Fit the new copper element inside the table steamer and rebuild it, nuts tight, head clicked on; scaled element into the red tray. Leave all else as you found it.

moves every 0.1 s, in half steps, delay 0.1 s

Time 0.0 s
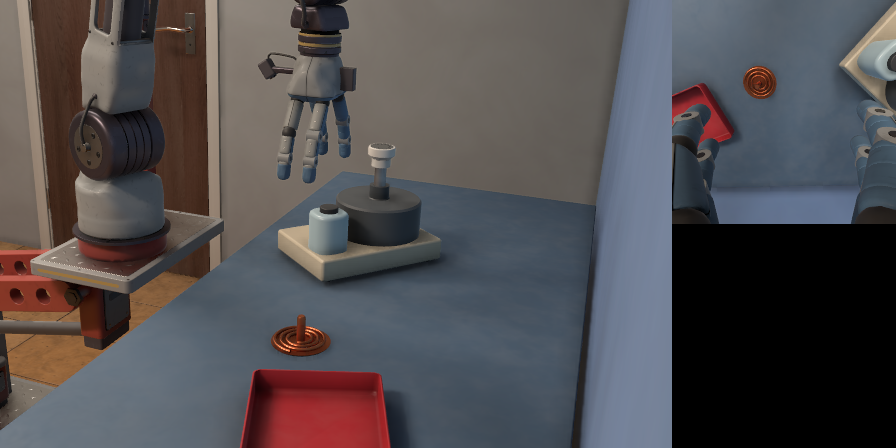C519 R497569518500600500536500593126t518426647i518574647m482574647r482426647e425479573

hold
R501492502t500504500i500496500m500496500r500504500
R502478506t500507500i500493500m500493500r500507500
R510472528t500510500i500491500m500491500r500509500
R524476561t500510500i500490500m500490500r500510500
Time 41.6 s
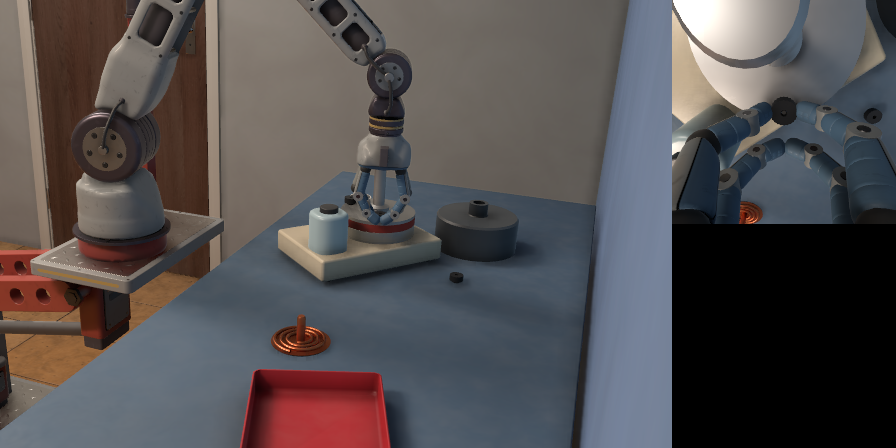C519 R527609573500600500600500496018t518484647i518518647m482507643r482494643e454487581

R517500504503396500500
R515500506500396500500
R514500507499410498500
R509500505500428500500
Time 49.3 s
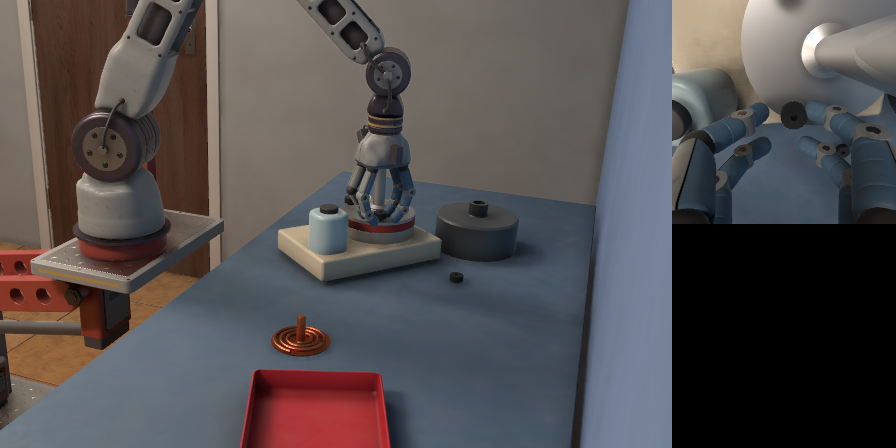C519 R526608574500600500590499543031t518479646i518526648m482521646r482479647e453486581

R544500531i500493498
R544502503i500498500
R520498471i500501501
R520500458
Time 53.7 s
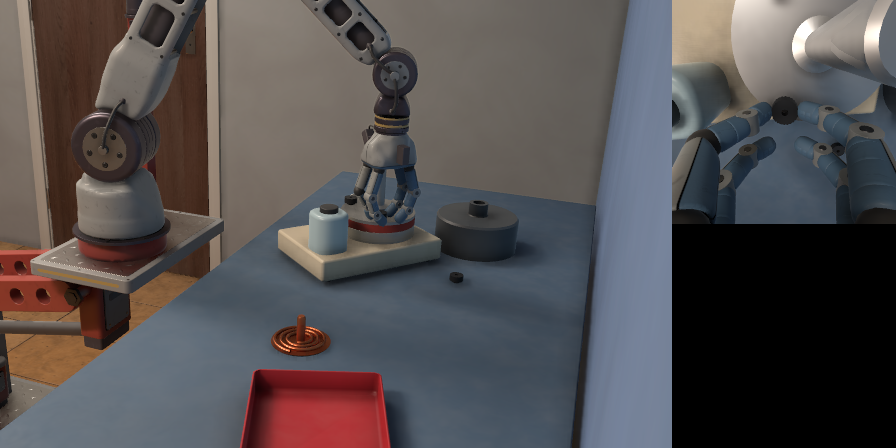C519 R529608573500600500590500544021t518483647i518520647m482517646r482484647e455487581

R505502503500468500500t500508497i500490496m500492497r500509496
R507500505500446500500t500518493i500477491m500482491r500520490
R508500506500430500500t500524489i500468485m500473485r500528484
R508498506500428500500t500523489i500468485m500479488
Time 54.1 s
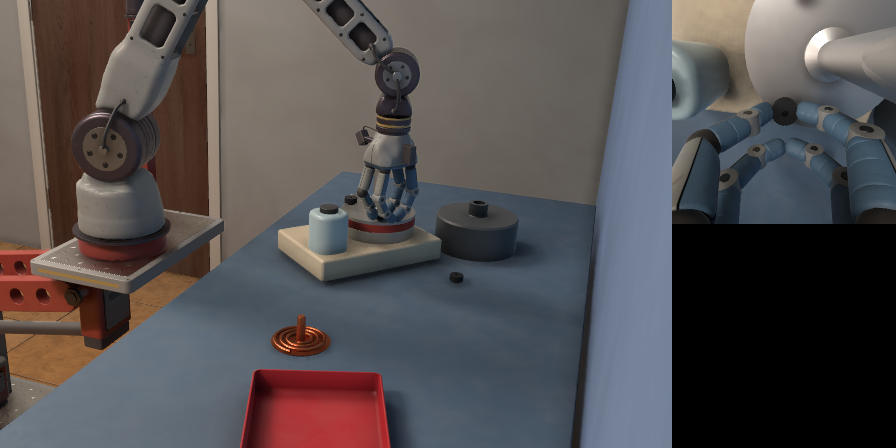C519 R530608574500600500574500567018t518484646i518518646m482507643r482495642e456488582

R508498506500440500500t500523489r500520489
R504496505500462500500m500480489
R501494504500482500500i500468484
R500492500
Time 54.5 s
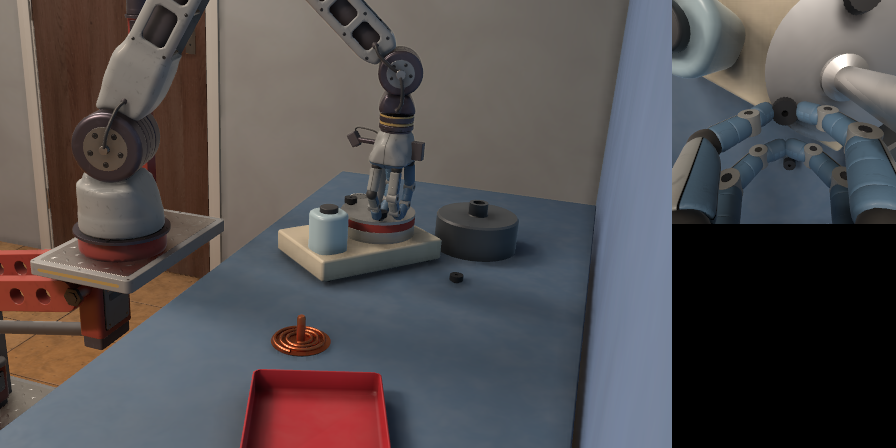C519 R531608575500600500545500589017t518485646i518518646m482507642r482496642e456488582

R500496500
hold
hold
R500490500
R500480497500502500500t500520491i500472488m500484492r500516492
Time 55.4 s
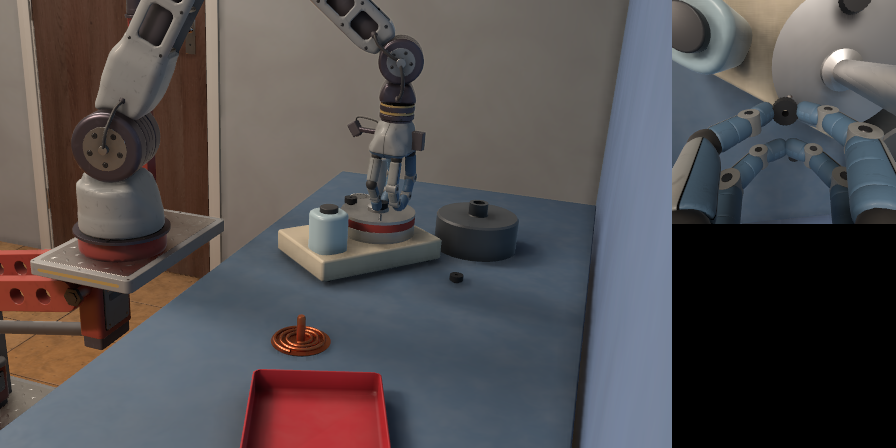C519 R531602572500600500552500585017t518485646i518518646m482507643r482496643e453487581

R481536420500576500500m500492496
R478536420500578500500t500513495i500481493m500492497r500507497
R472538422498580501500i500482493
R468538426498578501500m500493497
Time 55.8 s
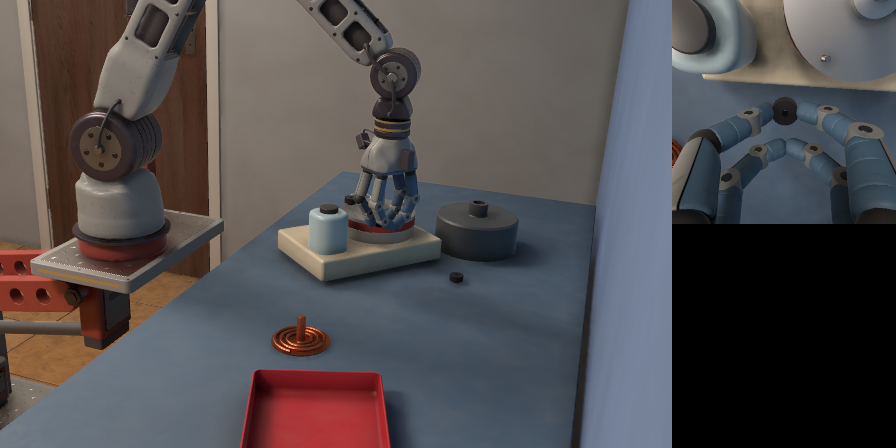C519 R527608557500600501587500550018t518485646i518518646m482507643r482496643e454488575

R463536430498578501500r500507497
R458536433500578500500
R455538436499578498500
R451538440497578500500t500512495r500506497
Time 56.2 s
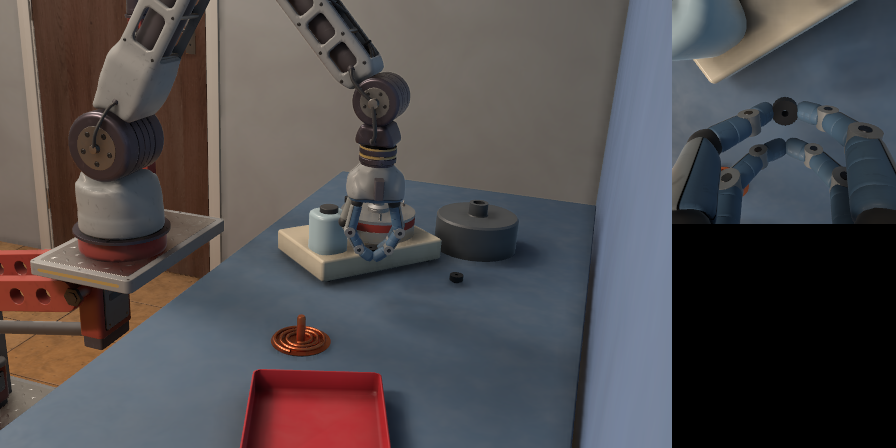C519 R520615542500600501600500496018t518485647i518518646m482507643r482496643e455489568

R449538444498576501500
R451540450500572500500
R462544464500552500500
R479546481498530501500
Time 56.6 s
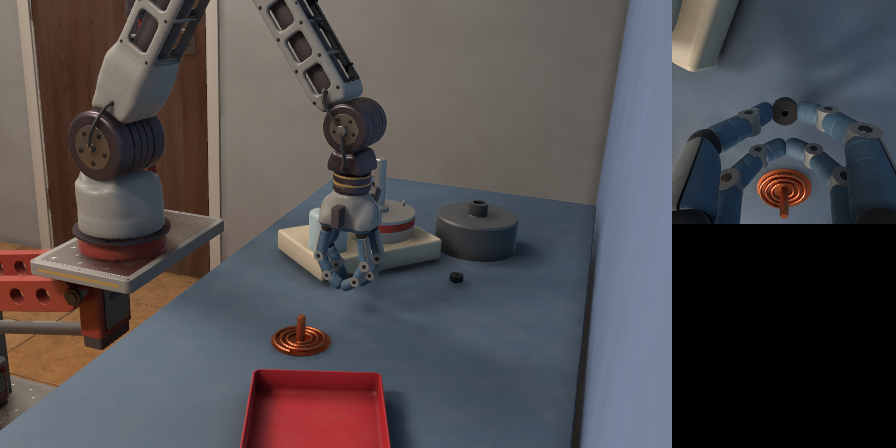C519 R510624531500600501584500446018t518484647i518518646m482507643r482495643e455490561

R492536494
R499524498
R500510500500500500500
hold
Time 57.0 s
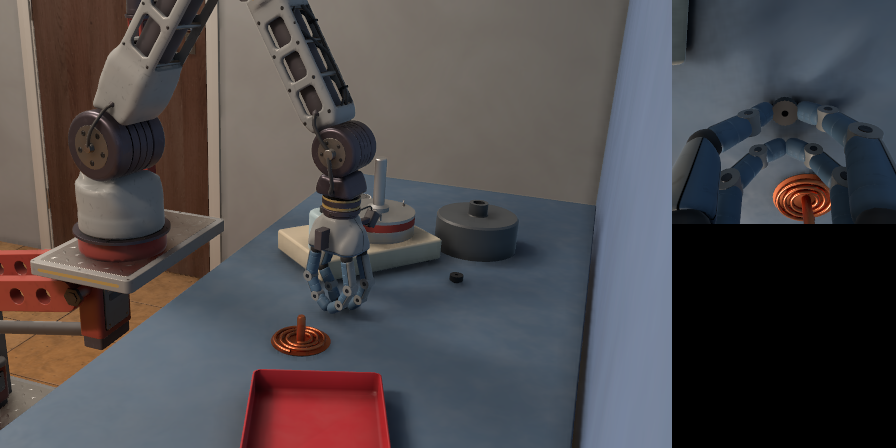C519 R507631528500600500576500435018t518484647i518518646m482507643r482495643e458493557

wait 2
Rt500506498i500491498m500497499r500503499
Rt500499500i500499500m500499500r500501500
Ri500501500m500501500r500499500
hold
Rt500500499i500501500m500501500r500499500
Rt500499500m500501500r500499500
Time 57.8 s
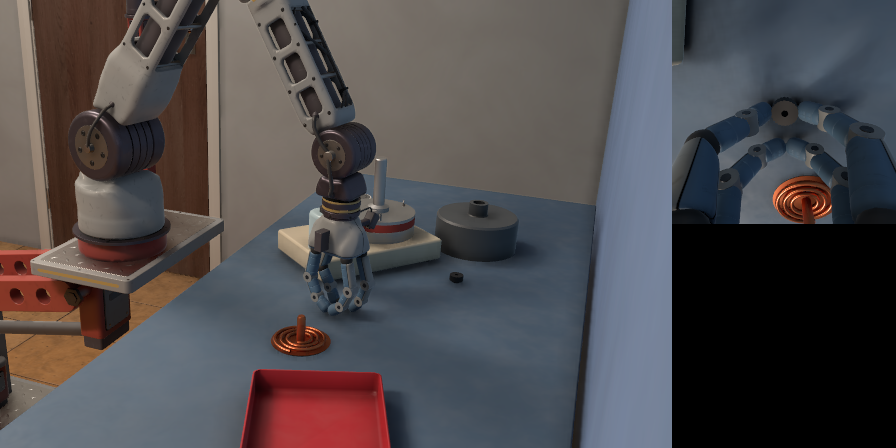C519 R507631528500600500576500435022t518482646i518520647m482509644r482494644e458493557

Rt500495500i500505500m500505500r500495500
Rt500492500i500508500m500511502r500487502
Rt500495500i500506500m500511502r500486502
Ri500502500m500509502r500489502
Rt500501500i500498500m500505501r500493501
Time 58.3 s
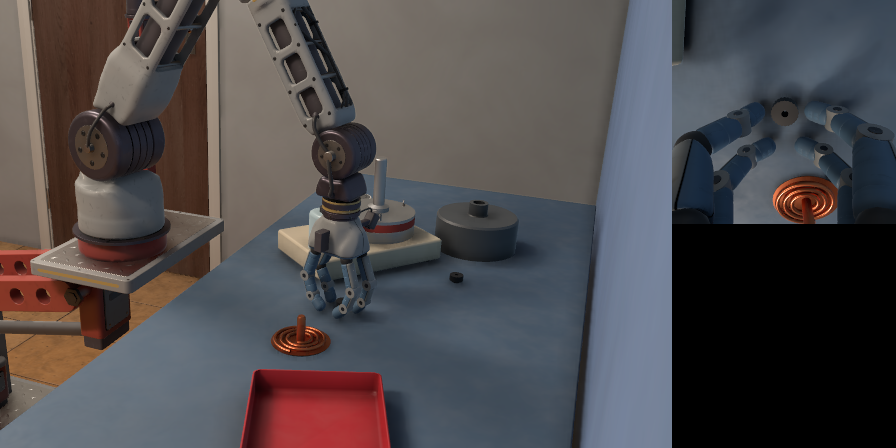C519 R507631528500600500576500435035t518476647i518527647m482519645r482482645e458493557

Rm500503501r500496501
R500492500i500497500
R500480500
R502454499m500501500
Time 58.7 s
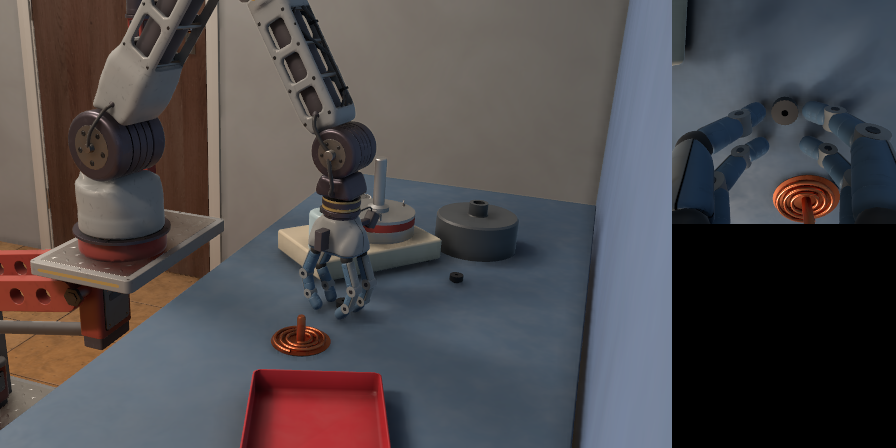C519 R507630528500600500576500435032t518477647i518524647m482523647r482477646e458493557

R502424499
R498402501500502500500
R496392508500506500500
R496394524500516500500
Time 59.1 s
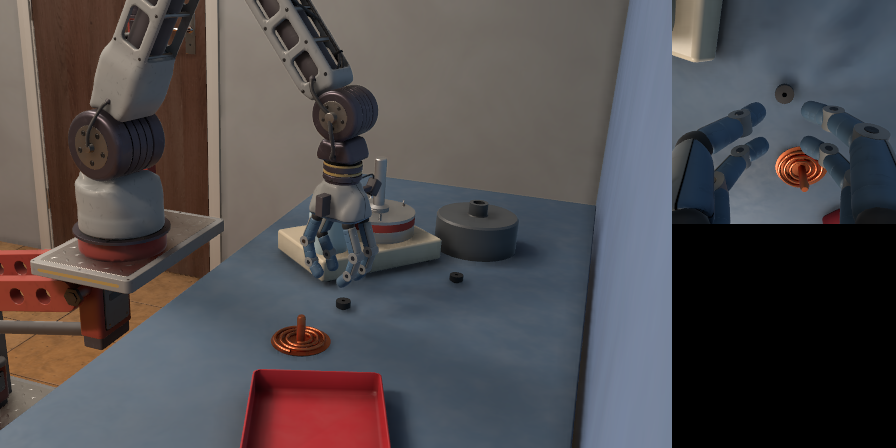C519 R507615528500600500575500434031t518477647i518523647m482523647r482477646e450488562

R491402546500532500500
R486426571500550500500
R482456595501566502500
R484482609501576502500
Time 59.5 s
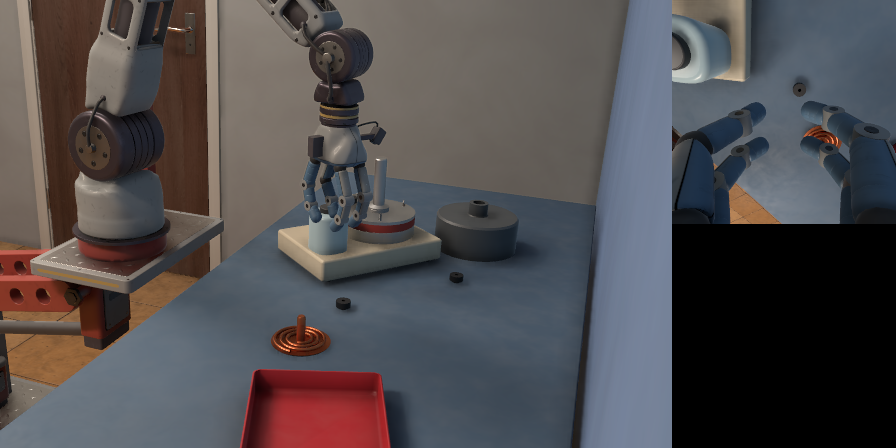C519 R505597539500600500555499417031t518477647i518523647m482524647r482477646e436481572

R487494614500580500500
R496498615500582500500
R504498616500582500500
R511498615501582502500
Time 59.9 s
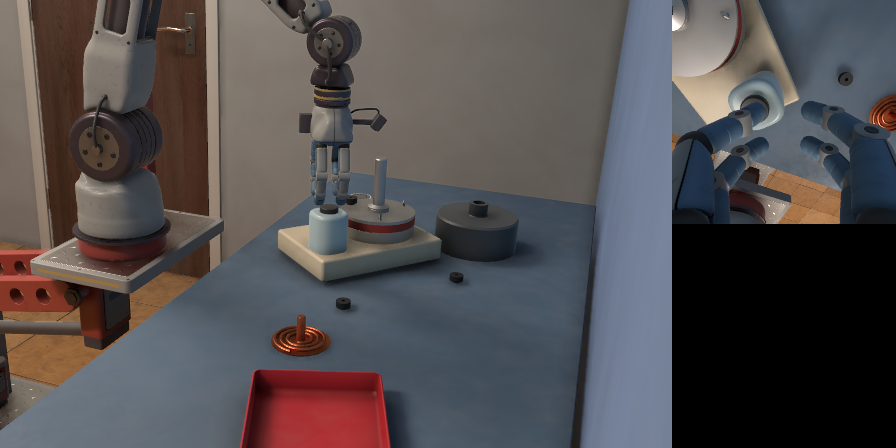C519 R503595563500600499503499400031t518477647i518523647m482524647r482477646e428478581

R516496614502582499500
R522498612502582499500
R527496612500582500500
R532510603501578502500
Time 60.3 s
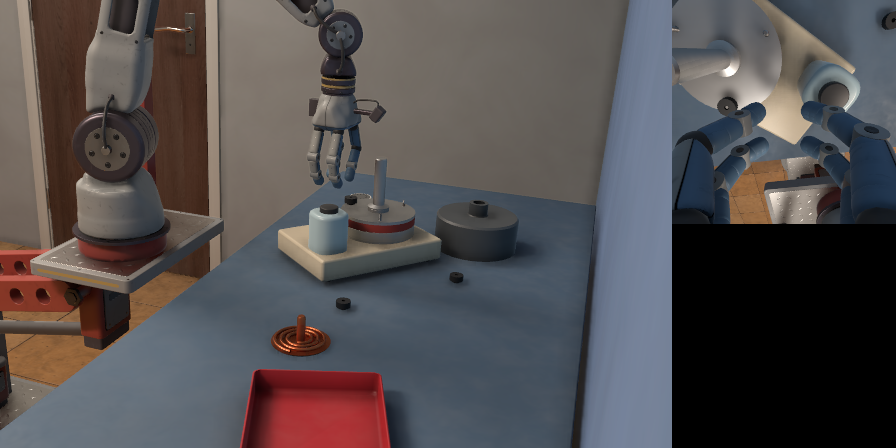C519 R507594586500600499448500414031t518477647i518523647m482524647r482477646e428478586

R532532593503570500500
R525552568502552499500
R513558538502528499500
R505552512502510499500
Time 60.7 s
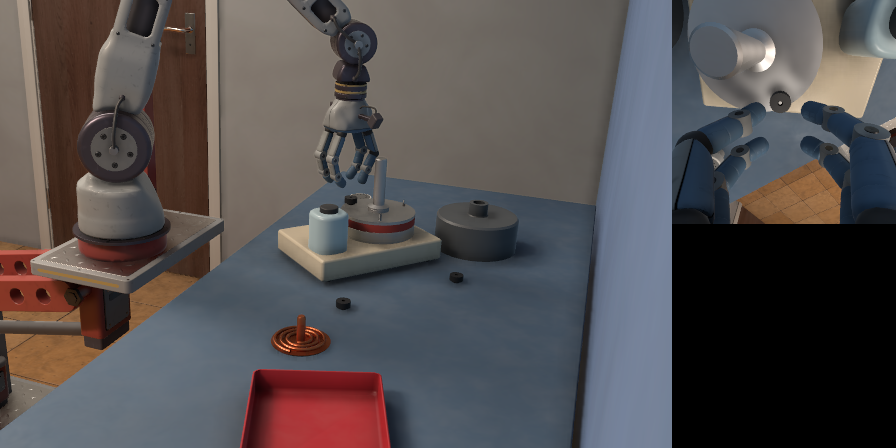C519 R512601603500600500417500444031t518477647i518523647m482524647r482477646e437481591

R501542502
R500526500
R499512498500500500500
hold
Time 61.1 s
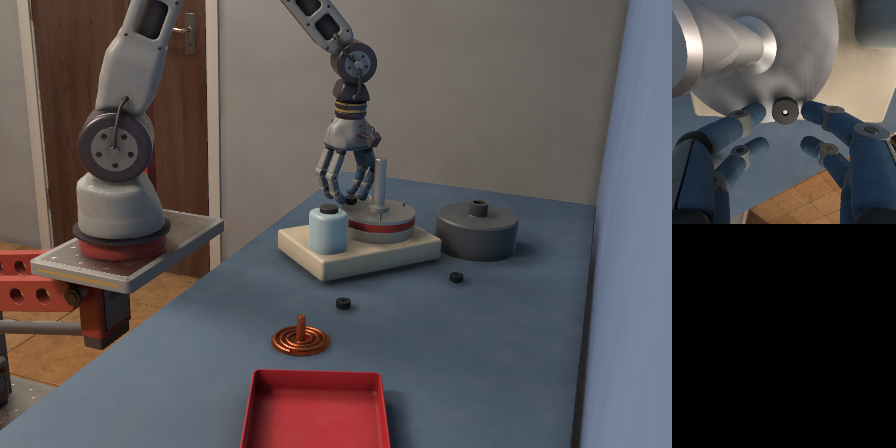C519 R513609604500600500416500445031t518477647i518523647m482524647r482477646e443483592

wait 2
Rt500503500i500496500m500497500r500503500
Rt500507500i500493500m500493500r500506500
R501500502500498500500t500510500i500490500m500490500r500509500
R500500500500496500500t500505500i500495500m500495500r500504500
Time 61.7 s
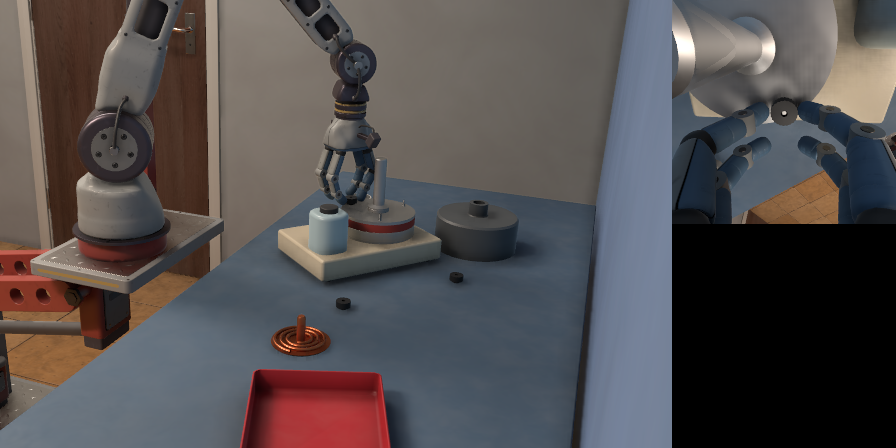C519 R513609603500600500416500445022t518481647i518519647m482519647r482480646e444483592

R500500500500492500500t500499500i500500499m500495500r500505500
R497500500500486500500t500503499i500495499m500499500r500501500
R496500498500468500500t500508497i500489496m500493497r500507497
R493500495500448500500t500512496i500482494m500487495r500512495
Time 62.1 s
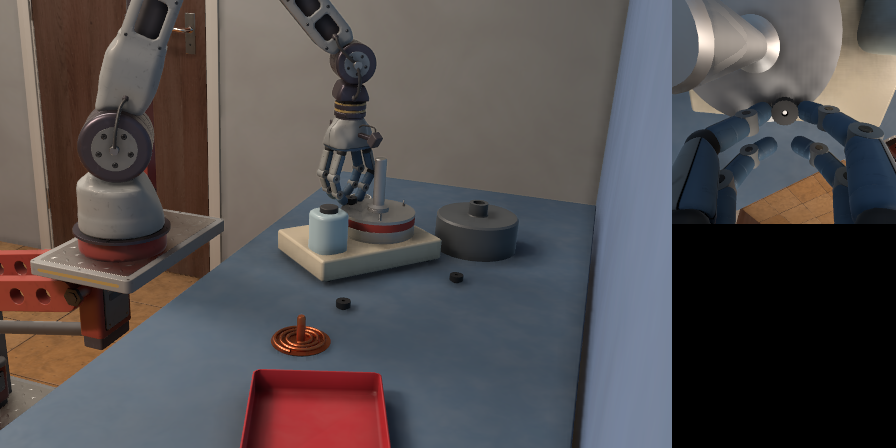C519 R512609603500600500421500439020t519483647i518519647m482514647r482485646e443483592

R491500489500424500500t500513495i500479492m500485494r500514494
R491500486500406500500i500480492m500490496
R494500484501396502500t500513495
R496500483501396502500
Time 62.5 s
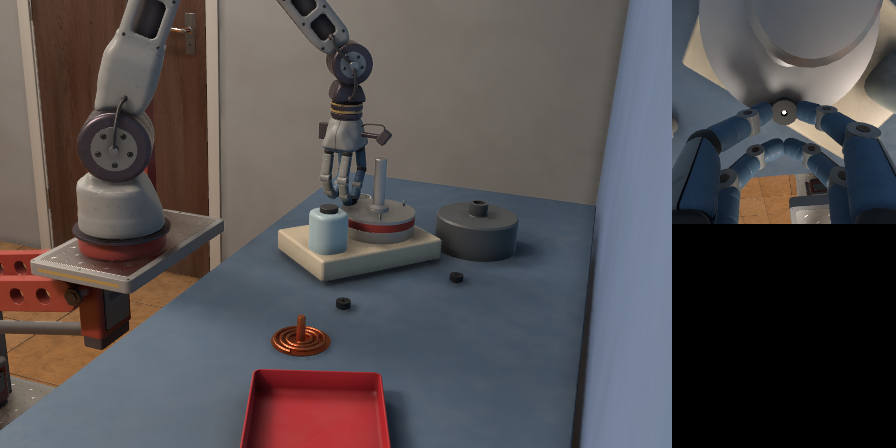C519 R511609601500600500465500406018t519484647i518518647m482505643r482493643e442482592

R499500486500410500500
R500500490500428500500
R499500493500458500500
R500500497
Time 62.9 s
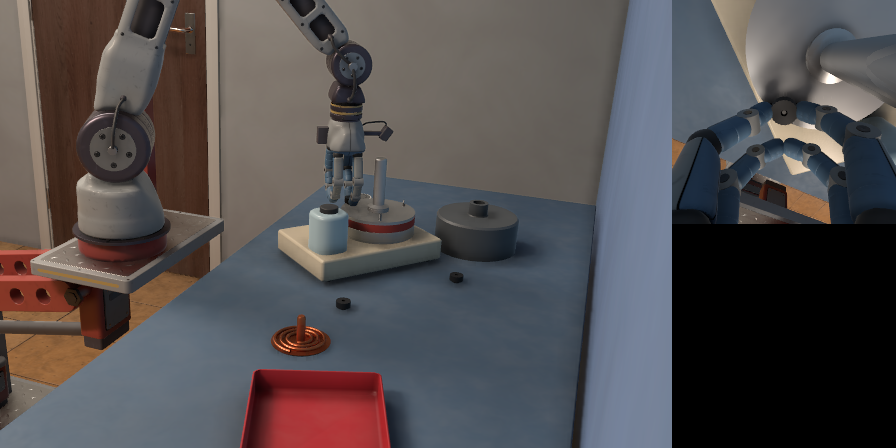C519 R510609599500600500523500403018t519484647i518517647m482505643r482493643e442482591

hold
R500500500500500500500
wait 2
R500500497500490500500
R500500497500480500500
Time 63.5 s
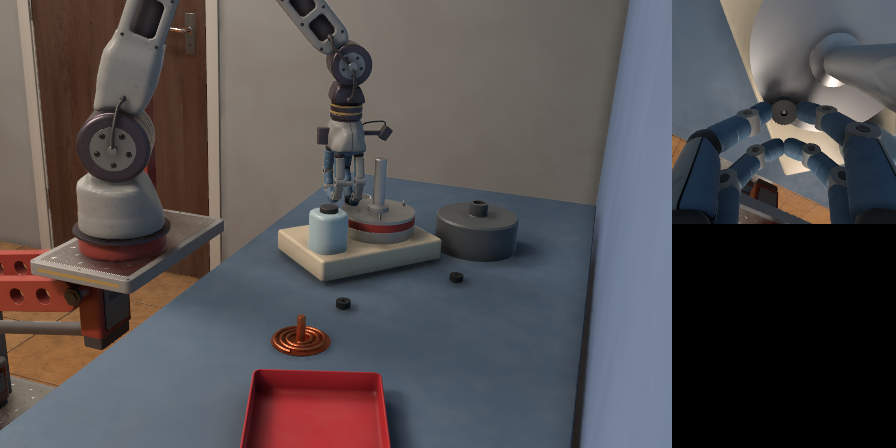C519 R510609599500600500526500403018t519484647i518517647m482505643r482493643e442482590

R502500496500476500500
R502500496500476500500
R500500497500484500500
hold
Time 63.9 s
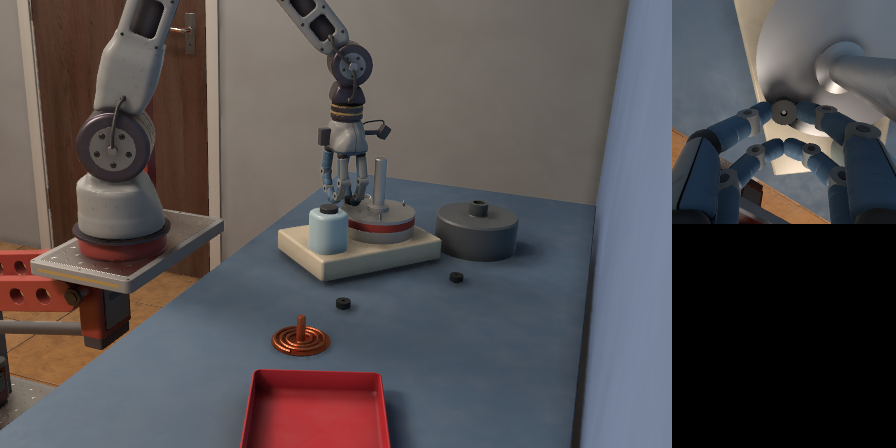C519 R511609598500600500540500408018t519484647i518517647m482505643r482493643e442482590

hold
Rt500510496i500486495m500495498r500505498
R500500500500504500500t500504499i500495499m500498500r500502500
R500500503500520500500t500499500i500501500m500501500r500499500
R499500506500540500500
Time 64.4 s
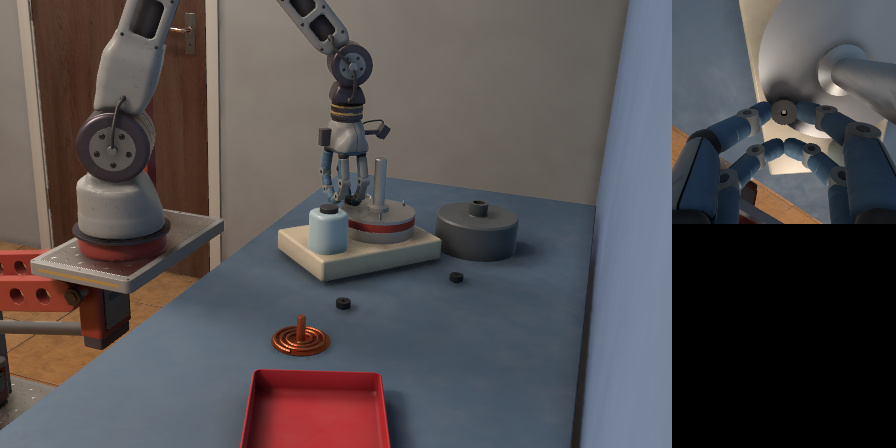C519 R511609598500600500542500409019t519483647i518518647m482506644r482493643e442482590

R498500510500564500500i500501500
R497500513500578500500t500500499m500501500r500499500
R500500513500576500500t500498500i500503500m500503500r500497500
R502500512500562500500t500496499i500504499m500504500r500496500
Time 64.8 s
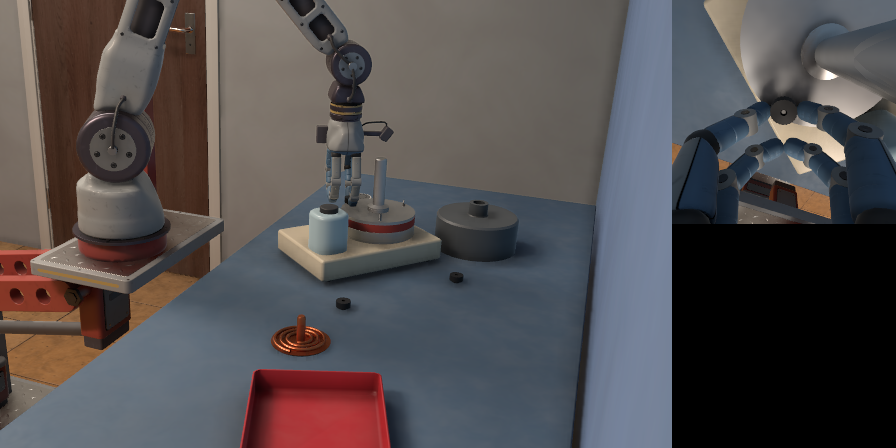C519 R510609600500600500503500400022t519481647i518520647m482507644r482492643e442482591

R505500512500536500500t500497500m500503500r500497500
R510500515t500499500i500501500m500508502r500494502
R525500515t500501500i500498500m500508502r500493502
R538500508m500507502r500494502
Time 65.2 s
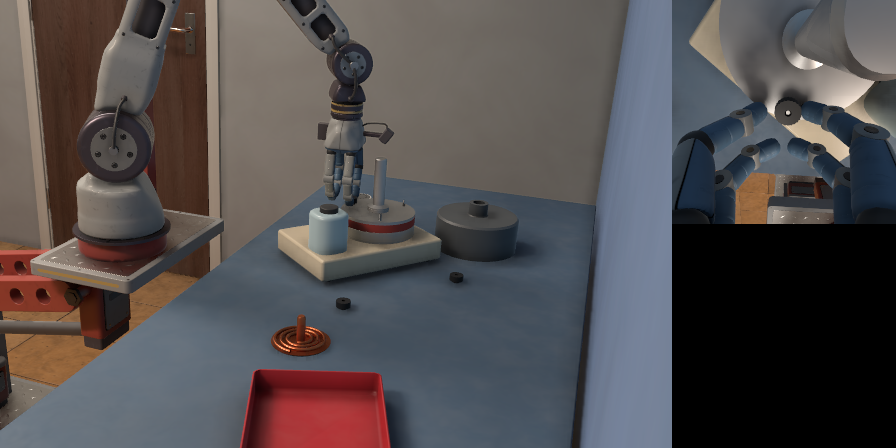C519 R511609602500600500475500403030t519478647i518524647m482512644r482488644e442482592

R524500475i500493499
R495500447i500493499
R472498463i500498500
R464500504m500502501r500499501
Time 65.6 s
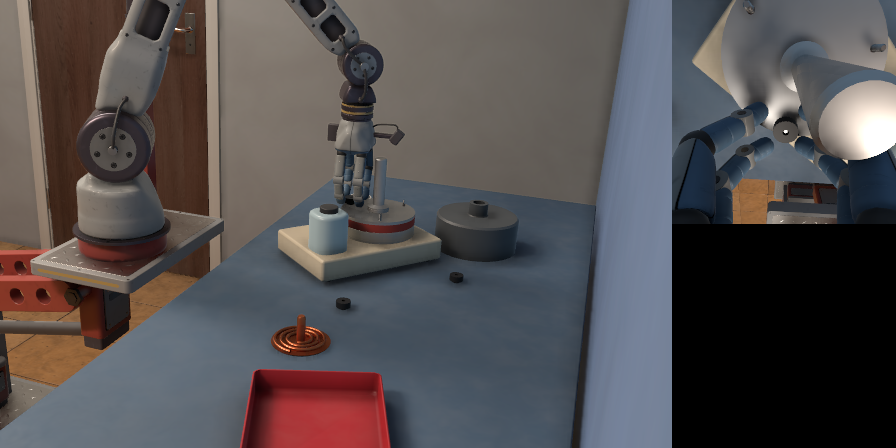C519 R515609598500600501475500403025t519479647i518520647m482518646r482482646e445483590

R456500513i500501500
R450500505t499504499m500501500
R472500526498500501500t499507499
R503502554t499509498
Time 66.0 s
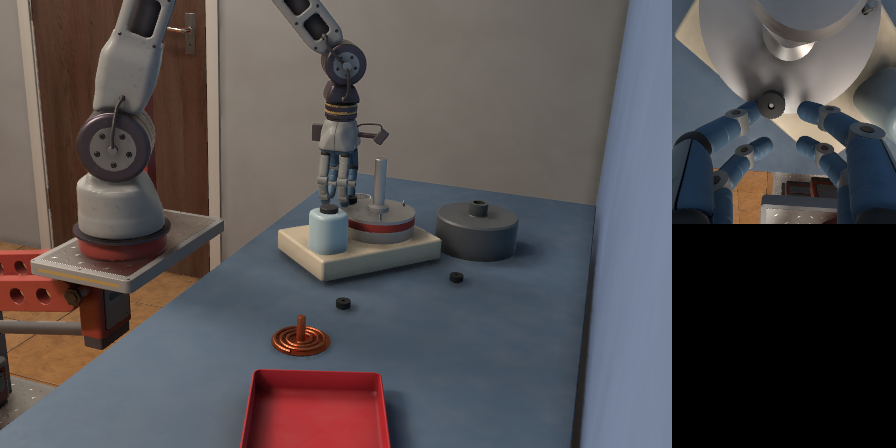C519 R507609599501600501475501403031t519473648i518520647m482519647r482481646e439481590

R528500537t499503499
R535500495t500499500r500499500
R548500486
R550500495i500493499
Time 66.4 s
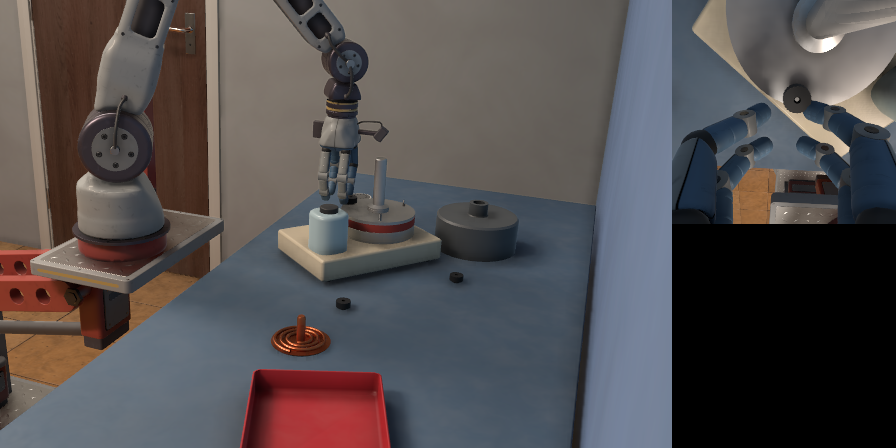C519 R510609604500600500474500403029t518481646i518526648m482519646r482481647e441482592

R525500474i500492498
R495500447i500492498
R474500465i500498499m500501500
R464500504i500501500
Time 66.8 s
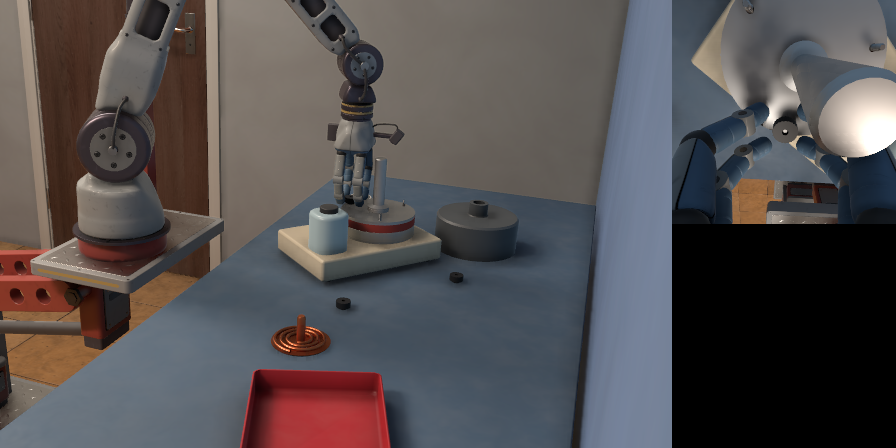C519 R515609598500600500475500403023t518480647i518519646m482519646r482480647e445483591

R455498514
R450500505
R472500526t499507499
R503500551t499508498
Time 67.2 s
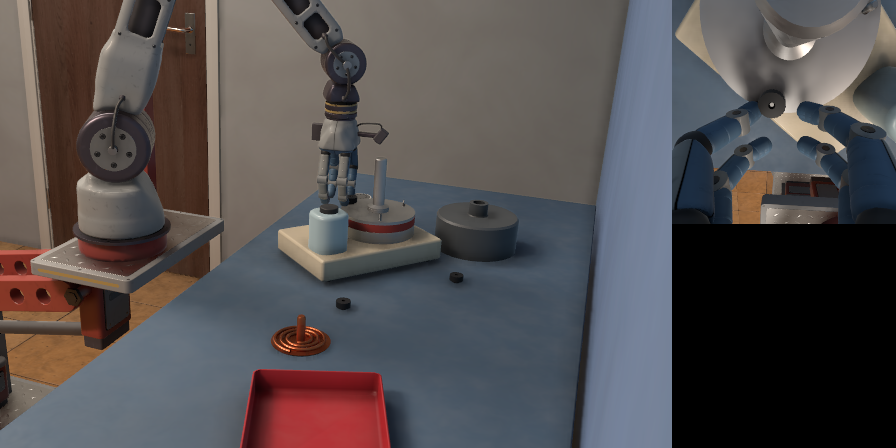C519 R507608599500600500475500403030t519474648i518520646m482520646r482480647e438481590

R528500534t500503499
R536500496t500499500
R547500488
R549500496i500493499
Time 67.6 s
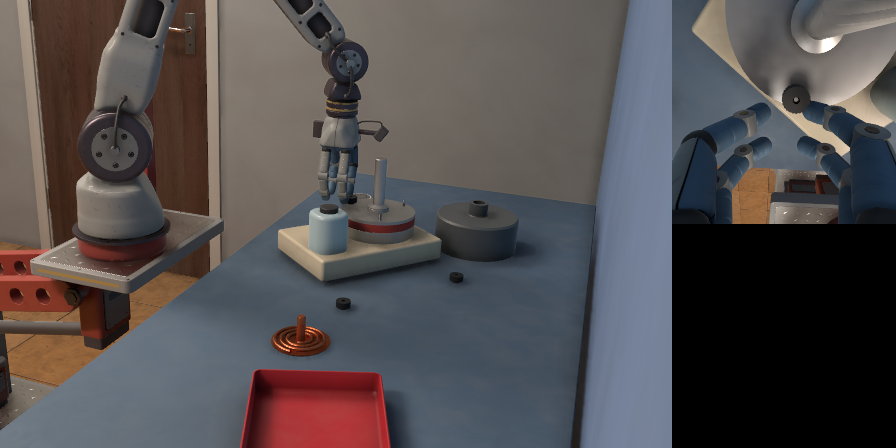C519 R510608604500600500474500403029t518481646i518526647m482520646r482480647e441482592

R525502474i500492499
R497500446i500492499
R475500463i500498500
R464500504i500501500
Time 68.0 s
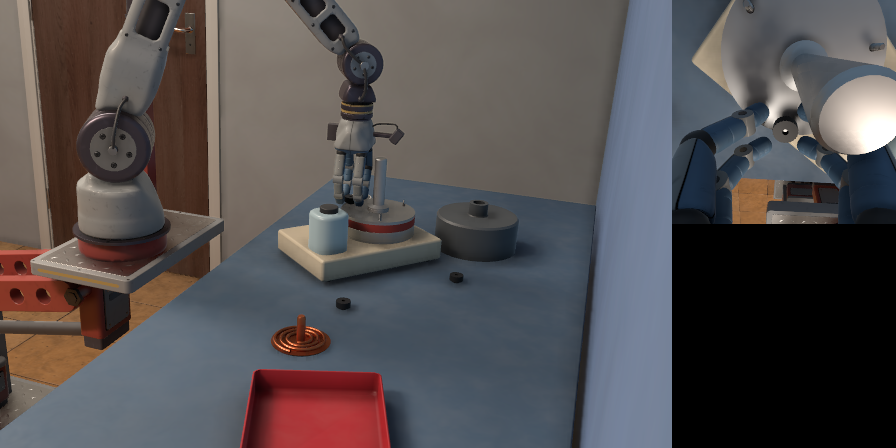C519 R515609598500600500475500403024t518480647i518519646m482520646r482480647e445483590

R455500514
R450500505t499503499
R472500526t499507498
R502500553t500508498
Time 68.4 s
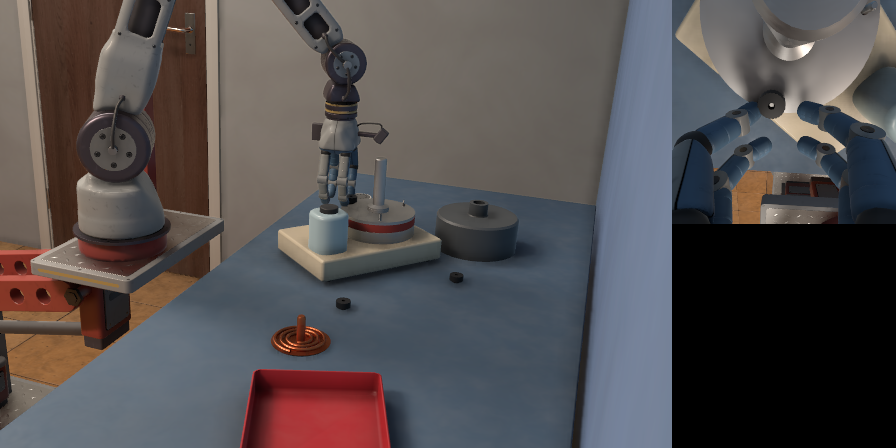C519 R507608599500600500475500403030t518474648i518520647m482520646r482480647e438481590

R526500535t500503499
R536500496t500500501
R548500486t500499501
R550500495i500493499
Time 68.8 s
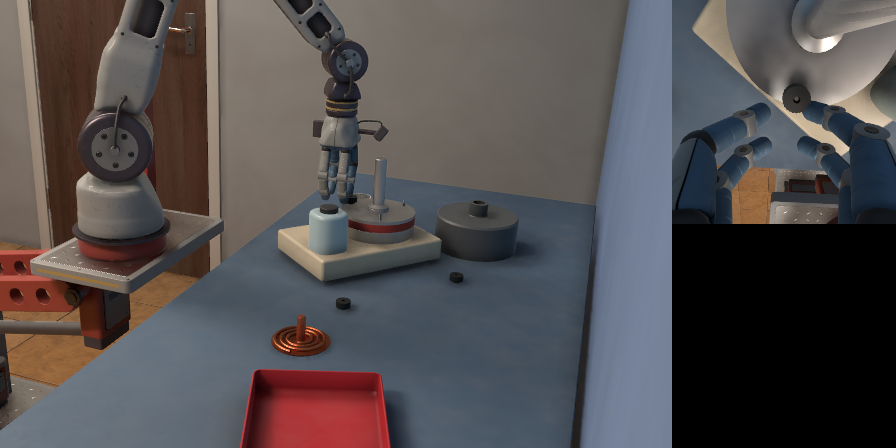C519 R509608604500600500474500403029t518481646i518526647m482520646r482480647e441482592

R525502474t500499500i500492499
R495500447i500492498
R474500465i500498500
R464498504i500501500
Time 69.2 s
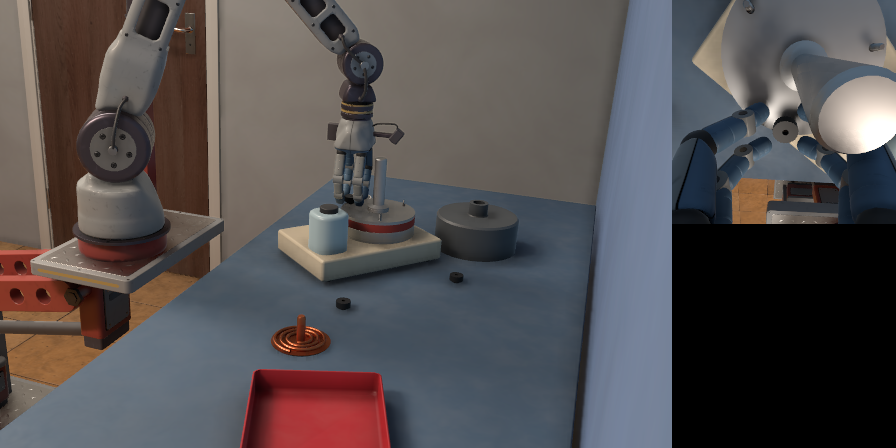C519 R515608598500600500475500403024t518480647i518519647m482520646r482480647e445483590

R456498513
R450500505t499504499
R475502526
R505502553t500507498
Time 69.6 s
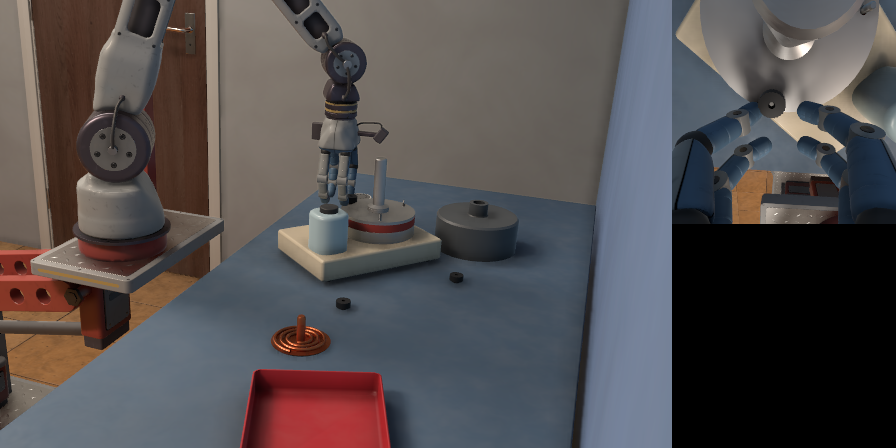C519 R507608599500600500475500403029t518475648i518520647m482520646r482480647e438481590

R526500535t500502499
R535498495t500499500
R548500486
R549500496i500493499
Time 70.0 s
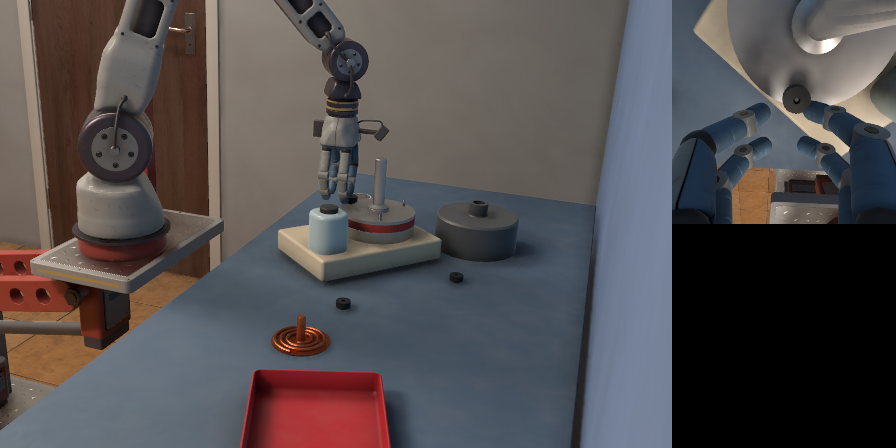C519 R510608603500600500475500403030t518481646i518526648m482520646r482480647e441482592

R522500474i500492498
R494500445
R474500465i500499499
R464500504i500501500
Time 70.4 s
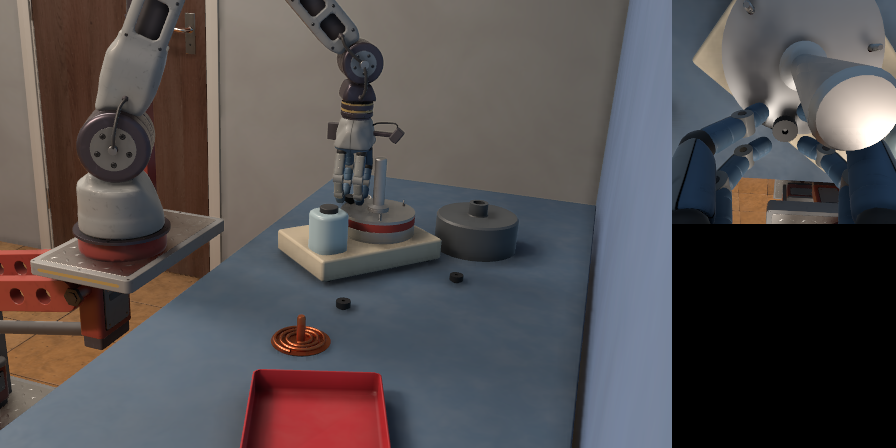C519 R515608598500600500475500403024t518479646i518519646m482520646r482480647e444483590

R455498514i500502501
R451502504t500504500
R475500526t500507499
R505500553
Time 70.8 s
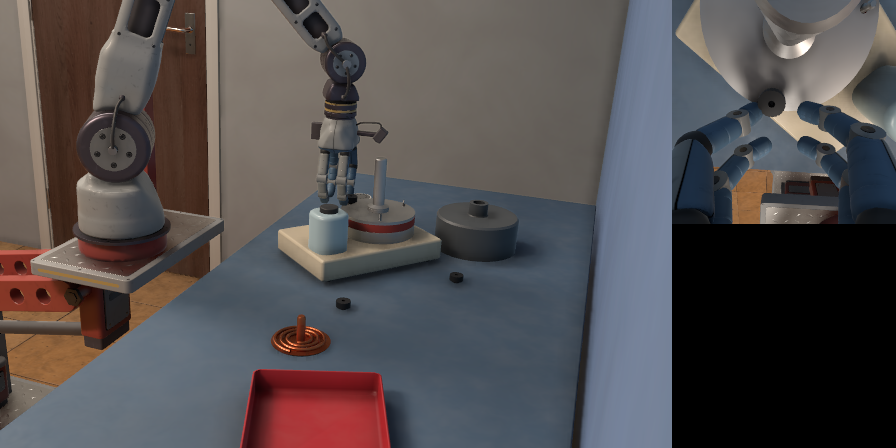C519 R507608599500600500475500403029t518475648i518520647m482520646r482480647e438481590

R526500535t500502499
R532500492t500499500
R524500473
R508502481i500494498
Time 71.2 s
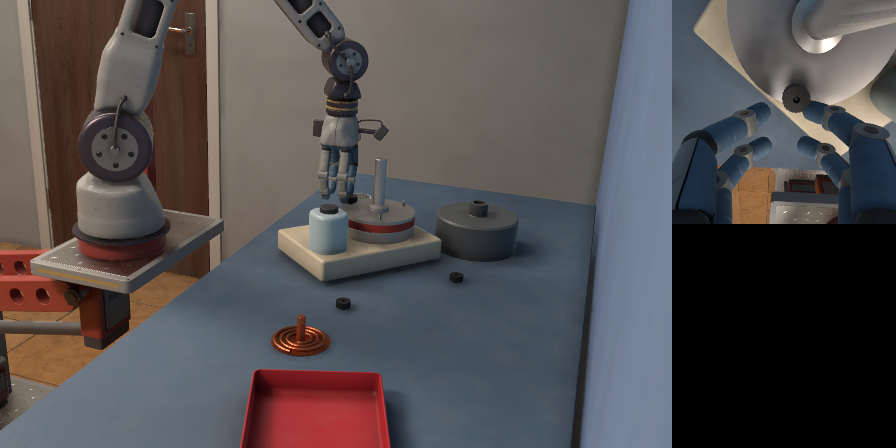C519 R510608603500600500475500403029t518481646i518526648m482520646r482480647e441482592

R498502491i500495499
Ri500498500
hold
Ri500501500
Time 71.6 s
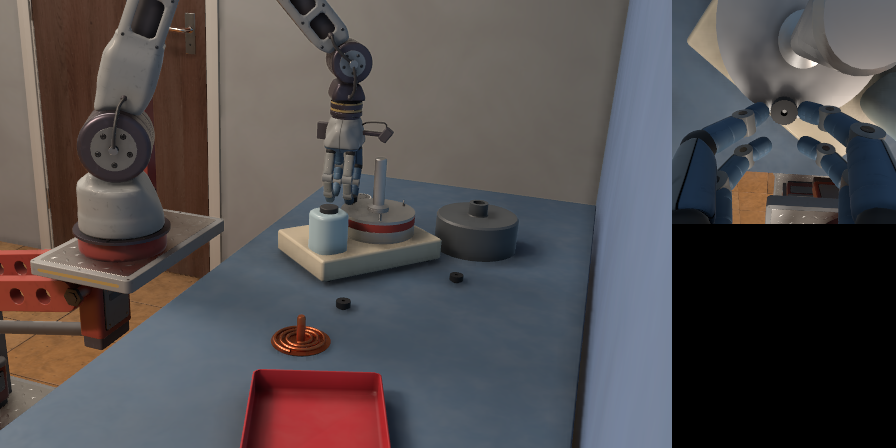C519 R511608601500600500475500403024t518480647i518520646m482520646r482480647e441482591

hold
R504498507
R510498515
R527500517
R538500508i500497499
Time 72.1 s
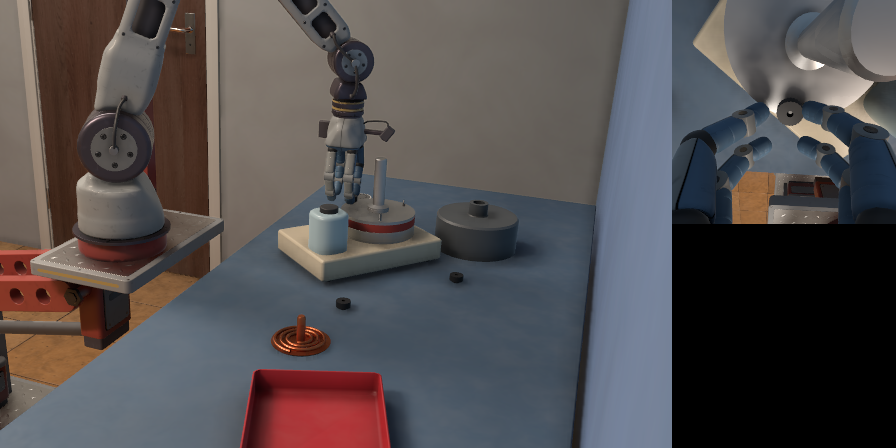C519 R512608603500600500475500403029t518480647i518525647m482520646r482480647e442482592

R521502475i500493499
R492500447
R474500465i500498500
R464500504i500501500
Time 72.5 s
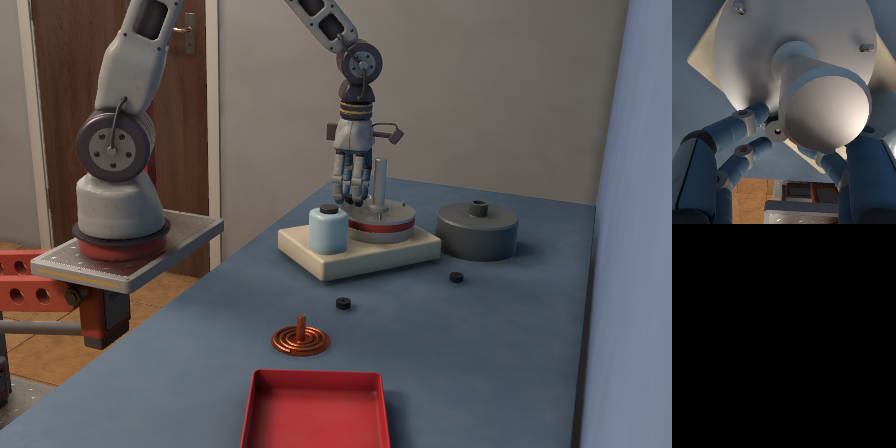C519 R514608597500600500475500403024t518480647i518520647m482520646r482480647e444483590

R457500514i500501500
R451502504
R475500526t500506498
R505500553t500507498
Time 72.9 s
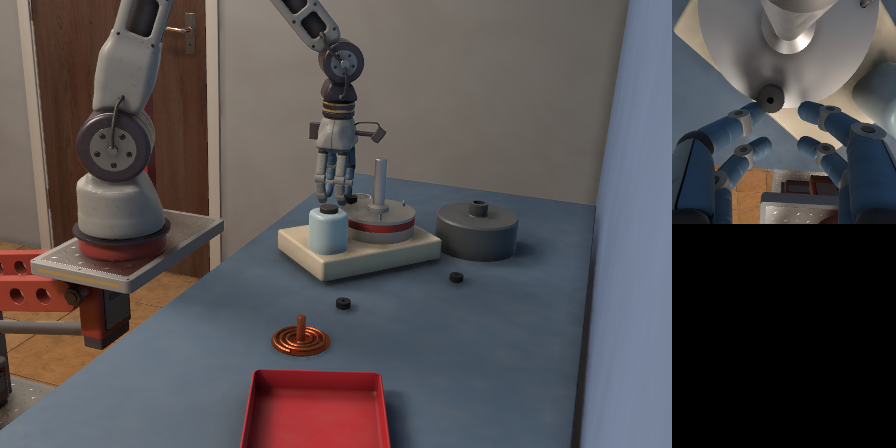C519 R506608599500600500475500403028t518477647i518521647m482520646r482480647e438481590

R526500535t500502499
R531500493t500499500
R524500475
R508502481i500493499
